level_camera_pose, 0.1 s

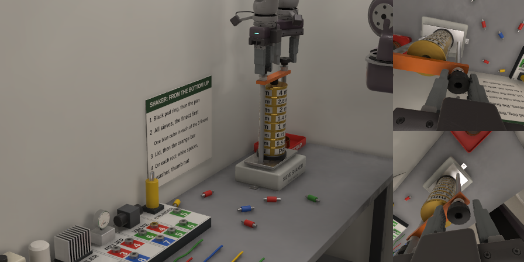R 262 418 1938, 0 100 1, 91 0 41, 47. L 188 420 1823, 0 100 0, -56 0 -83, 34. Base. Camera 776, 0 32 95, 100 1 0
R566605735500600501591500541047 L547605706500600500444500417034 B500500500

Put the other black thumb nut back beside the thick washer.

R566605734499600500569500572047 L547605706500600501479501402047
